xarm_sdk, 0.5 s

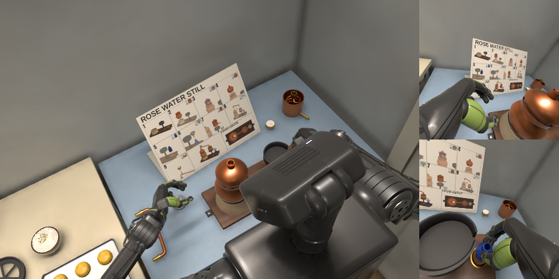R 417 -321 105, 14 28 -95, 91 -41 1, 14, tips 15 30 124, 23 59 126, 6 59 125, -10 43 56, -22 42 51. L 442 100 176, 1 -81 -58, -100 0 -1, 32, tips 15 -23 124, 23 -70 125, 6 -70 125, -10 -40 66, -21 -39 59. Base. Camera -158 243 1274, 54 -23 -81, -49 -87 -9
right.set_servo_cartesian([417.4, -321.2, 104.9, 179.2, -17.9, 66.1])
right.set_gripper_position(128)
right.move_thumb(15.4, 29.5, 124.0)
right.move_index(23.4, 58.6, 125.5)
right.move_middle(6.4, 59.4, 125.3)
right.move_ring(-10.2, 43.3, 55.7)
right.move_little(-21.9, 41.7, 50.9)
left.set_servo_cartesian([441.6, 99.7, 176.3, -178.9, -54.4, -90.6])
left.set_gripper_position(285)
left.move_thumb(15.0, -23.0, 124.4)
left.move_index(23.3, -70.2, 125.2)
left.move_middle(6.4, -70.1, 125.2)
left.move_ring(-9.9, -40.0, 66.3)
left.move_little(-20.9, -38.8, 59.3)
base.move(0.0, 0.0, 0.0)

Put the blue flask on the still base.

right.set_servo_cartesian([418.0, -321.1, 91.9, 179.0, -17.4, 66.2])
right.set_gripper_position(4)
right.move_thumb(16.3, 42.8, 120.2)
right.move_index(22.7, 51.0, 122.4)
right.move_middle(5.6, 52.0, 122.3)
right.move_ring(-10.3, 43.6, 55.4)
right.move_little(-21.3, 41.2, 51.4)
left.set_servo_cartesian([441.5, 99.8, 176.4, -178.9, -54.5, -90.7])
left.move_thumb(15.1, -22.9, 124.4)
left.move_index(23.4, -69.7, 125.2)
left.move_middle(6.4, -70.2, 125.9)
left.move_ring(-9.9, -40.0, 66.5)
left.move_little(-21.4, -38.7, 58.9)
